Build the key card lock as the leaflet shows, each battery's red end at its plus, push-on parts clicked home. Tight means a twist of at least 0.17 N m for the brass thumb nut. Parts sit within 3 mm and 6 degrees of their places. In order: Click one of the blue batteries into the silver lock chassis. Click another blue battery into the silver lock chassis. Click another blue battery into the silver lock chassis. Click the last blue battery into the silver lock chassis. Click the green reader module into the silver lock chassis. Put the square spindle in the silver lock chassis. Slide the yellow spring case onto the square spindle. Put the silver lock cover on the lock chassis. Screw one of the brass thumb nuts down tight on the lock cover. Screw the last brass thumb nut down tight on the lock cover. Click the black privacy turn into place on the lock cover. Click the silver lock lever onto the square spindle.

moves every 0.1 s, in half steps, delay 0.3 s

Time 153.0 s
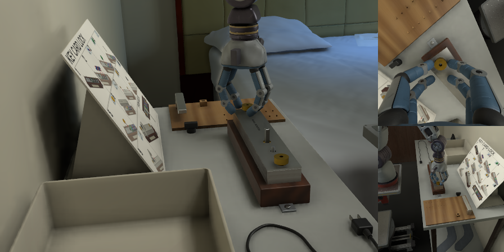C521 R526579491499600500587501451024t518480646i518520647m482520647r482480646e585444474

R492500509500578500500t500524488i500466481m500468482r500532482
R490500513500604500500t500535478i500451464m500456466r500544467
R492500517500616500500i500454467m500466474r500534475
R496498518500620500500t500533481i500455469m500467477r500532478
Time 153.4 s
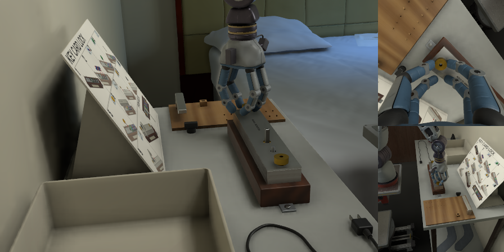C521 R525579492499600500572501431019t518482646i518517646m482510644r482489644e585444474

R500498517500620500500t500532482i500455470m500468478r500531479
R503498517500620500500t501531482i500456471m500469478
R506498517500620500500t501530483i500457472m500470479r500530479
R510498515500620500500t501527486i500461477m500474483r500526484
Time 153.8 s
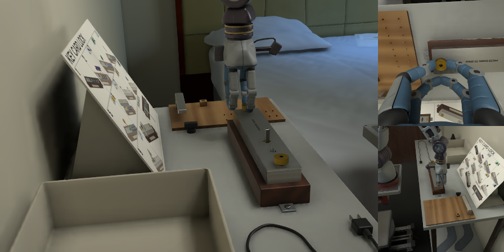C521 R524579496499600500497500400016t518484645i518516646m482504641r482495641e583444476

R514498511500620500500t500529484i500459474m500472480r500528481
R516498510500620500500t500528485i500459475m500472481r500528482
R517498505500620500500
R518498501500620500500m500473482r500527482
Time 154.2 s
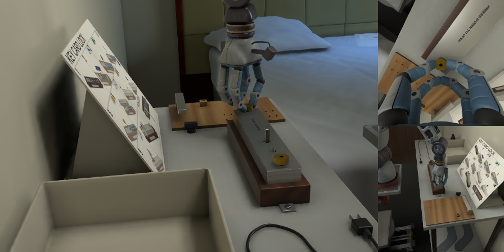C521 R526579499500600501422500437016t519484645i518516646m482504642r482495642e584444477

R518498498500620500500t500528486i500460476
R517498494499620501500
R515498490499620501500
R513498487499620501500t500527486i500461477m500474483r500526484
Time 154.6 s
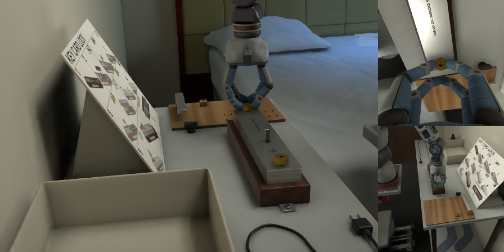C521 R529579500500600501402500519016t518484645i518516646m482504642r482495642e586444477

R508498486500620500500t500526487i500462478m500476484r500524485
R507498484500620500500t500525488i500464480m500477486r500523486
R503498483499620501500t500519491i500471485m500484491r500516491
R500500483499620501500t500516494i500476490m500489495r500511495
